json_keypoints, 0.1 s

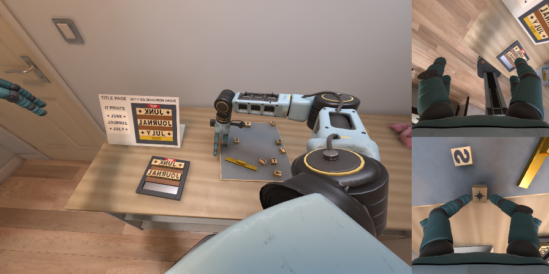R 434 -366 46, 0 0 -100, -72 69 0, 32, tips 19 -24 131, 19 24 131, -19 94 114, -19 -94 114. L 564 169 382, 0 0 -100, 0 -100 0, 112, tips 19 66 131, 19 -66 131, -19 -66 131, -19 66 131. Base. Head -36 50. Camera 116 -47 601, 52 -38 -77, -59 -81 0
{"right": {"points": [434.6, -366.3, 166.0, 453.0, -384.3, 46.0, 415.6, -348.2, 46.1], "thumb": [18.6, -24.0, 131.3], "index": [18.6, 24.2, 131.5], "middle": [-18.6, 94.0, 113.5], "ring": [-18.6, -94.0, 113.5]}, "left": {"points": [563.9, 168.5, 501.6, 563.7, 102.8, 381.5, 563.7, 234.5, 381.7], "thumb": [18.6, 66.1, 131.0], "index": [18.6, -66.1, 131.0], "middle": [-18.6, -66.1, 131.0], "ring": [-18.6, 66.1, 131.0]}, "base": [0.0, 0.0, 0.000], "head": [-0.629, 0.873]}

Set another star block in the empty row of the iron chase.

{"right": {"points": [433.7, -365.9, 155.1, 452.4, -384.0, 35.1, 415.1, -347.9, 35.1], "thumb": [18.6, -23.9, 131.3], "index": [18.6, 24.4, 131.5], "middle": [-18.6, 94.2, 113.3], "ring": [-18.6, -94.2, 113.3]}, "left": {"points": [563.8, 168.6, 501.6, 563.7, 102.8, 381.5, 563.7, 234.5, 381.6]}, "base": [0.0, -0.1, 0.001]}
